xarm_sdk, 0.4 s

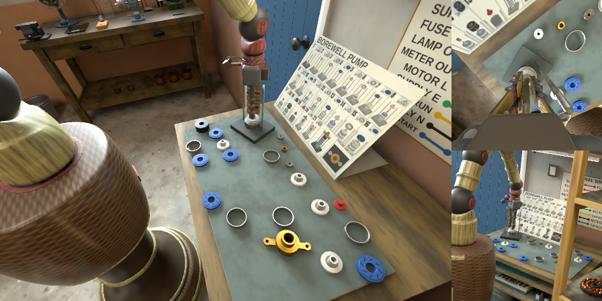R 634 -86 96, 1 0 -100, -77 -64 0, 15. Base. Camera 218 -561 555, 36 59 -72, 81 -58 -8
arm.set_servo_cartesian([633.9, -85.7, 95.8, -179.8, -0.2, -50.0])
arm.set_gripper_position(98)
base.move(0.0, 0.0, 0.0)

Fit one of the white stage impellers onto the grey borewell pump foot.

arm.set_servo_cartesian([634.0, -85.8, 95.0, -179.7, -0.4, -50.0])
arm.set_gripper_position(182)
